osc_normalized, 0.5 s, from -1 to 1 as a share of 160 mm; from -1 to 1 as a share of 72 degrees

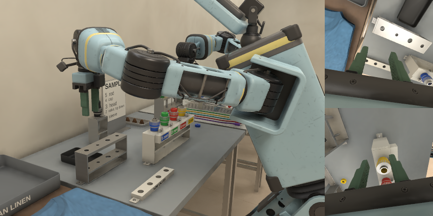R 394 -207 196, -1 1 -100, -100 10 1, 42. L 556 307 246, 0 0 -100, 1 -100 0, 44. Base. Camera 42 1107 501, 32 -91 -26, -94 -33 2

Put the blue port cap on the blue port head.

[-0.096, -0.685, -0.220, 0.001, -0.008, 0.559, 0.23, 0.000, 0.000, 0.000, 0.000, 0.000, 0.000, 0.20, 0.000, 0.000, 0.000]
